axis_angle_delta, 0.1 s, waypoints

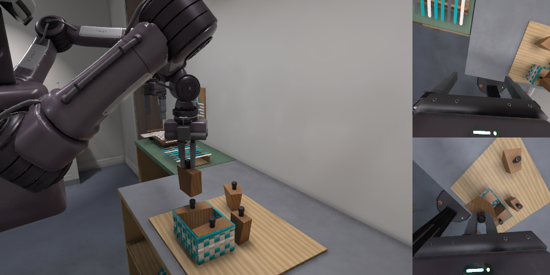R 444 -102 224, 0 0 -100, 72 -70 0, 17. L 523 232 304, 0 0 -100, 0 -100 0, 110. Base. Camera 41 -721 508, 58 77 -28, 79 -61 -2

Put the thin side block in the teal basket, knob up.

right position: -2.5 -3.9 -0.2; rotation: -0.10 0.19 -0.98 2.6; gripper: 0.0
left position: 0.0 0.0 0.0; rotation: 0.62 -0.77 0.14 0.1
base: 0.1 0.0 0.0
